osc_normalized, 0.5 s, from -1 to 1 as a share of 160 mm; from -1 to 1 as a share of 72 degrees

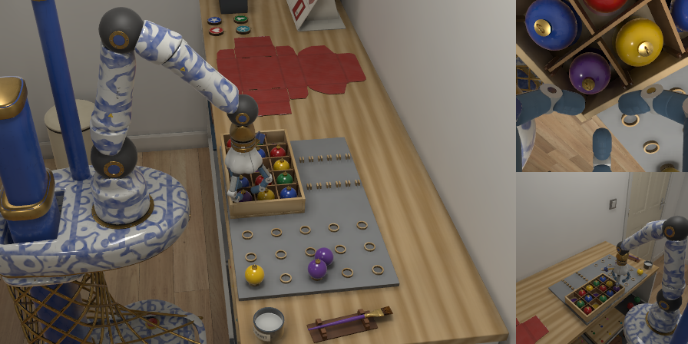R 373 -30 85, 0 -1 -100, 44 -90 0, 34, tips 0 -25 133, 21 12 133, -21 12 133. Base. Camera 254 -1313 1191, 9 77 -63, 99 -12 0

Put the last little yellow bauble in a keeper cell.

[-0.008, -0.651, 0.059, 0.000, 0.000, 0.000, 0.47, 0.000, 0.000, 0.000, 0.000, 0.000, 0.000, 0.000, 0.000, 0.000, 0.000, 0.000, 0.000]
